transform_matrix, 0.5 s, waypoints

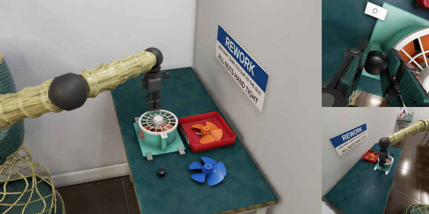R 757 -269 109, 0 0 -100, -7 -100 0, 28. Camera 319 -1510 1025, 29 76 -58, 93 -36 0
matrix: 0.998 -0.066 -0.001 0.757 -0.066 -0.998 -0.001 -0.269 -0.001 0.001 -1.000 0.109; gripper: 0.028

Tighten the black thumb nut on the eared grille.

matrix: 0.494 -0.869 -0.002 0.758 -0.869 -0.494 0.001 -0.268 -0.002 0.001 -1.000 0.109; gripper: 0.022
